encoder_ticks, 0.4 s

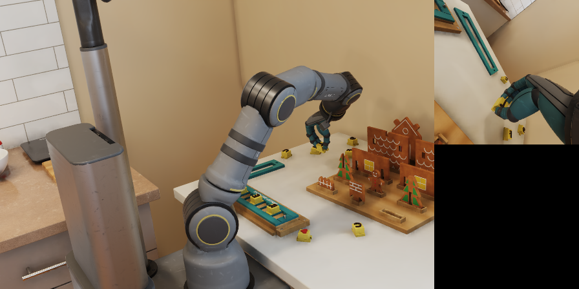R joints 22 28 42 87 25 56 -99, 506 194 84, 22 9 -97, -12 99 7, 17, tips 13 24 104, 17 54 105, 3 53 105. Torso joints 446. Base. Camera -358 -873 618, 43 83 -35, 86 -50 -12
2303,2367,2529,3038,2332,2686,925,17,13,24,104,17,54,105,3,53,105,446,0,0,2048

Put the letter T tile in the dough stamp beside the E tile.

2500,2151,2658,3233,2386,2877,500,2,15,43,98,17,41,101,4,48,103,446,0,0,2048
